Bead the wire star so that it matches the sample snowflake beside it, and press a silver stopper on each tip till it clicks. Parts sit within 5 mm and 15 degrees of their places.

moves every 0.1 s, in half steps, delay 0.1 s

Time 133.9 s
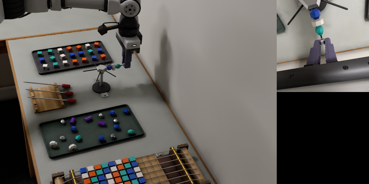C539 R502712542500600501466499594012e412652533

R483500497
R483500495
R487500494
R485500492
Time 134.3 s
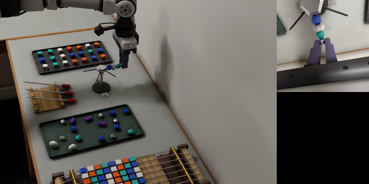C539 R500712542501600501465499594012e409652535

R485500492
hold
R493500495
R498500498
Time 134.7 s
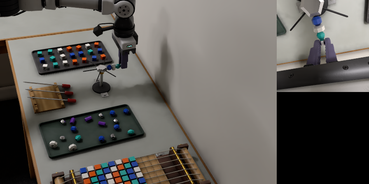C539 R500712541502600501465499594012e408652535

R502500500
R504500501
hold
hold
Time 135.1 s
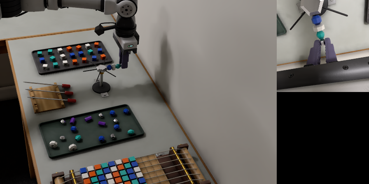C539 R500712542500600500465500594012e410652534

hold
hold
hold
hold
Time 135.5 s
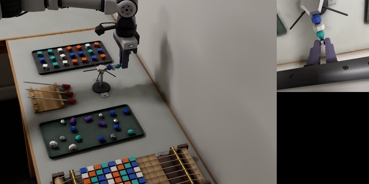C539 R500712542500600500466500594012e411652534

hold
hold
hold
R504500501
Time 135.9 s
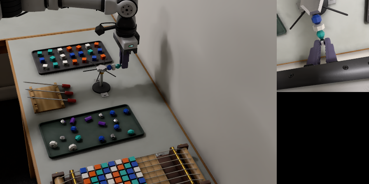C539 R500712542500600500466500594012e411652534

hold
R500500500
R493500497500500500510
R493500497500500500506
